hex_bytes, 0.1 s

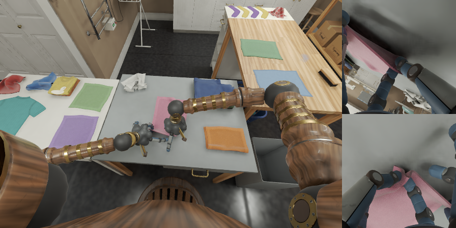R 24 835 373, 0 100 0, -94 0 34, 0, tips 0 -5 178, 116 0 177, 6 15 178, -115 0 177. L -128 834 388, 33 77 55, -40 64 -65, 0, tips 0 3 180, 115 0 177, -4 -15 181, -115 0 177. Base. Head 5 58. Camera 1672, 0 85 53, 100 0 0

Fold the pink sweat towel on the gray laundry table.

806808805800800800FFF800800800800800800800800800800800800800800800800800800FF5800800800800800800800800800800800800800800800800800
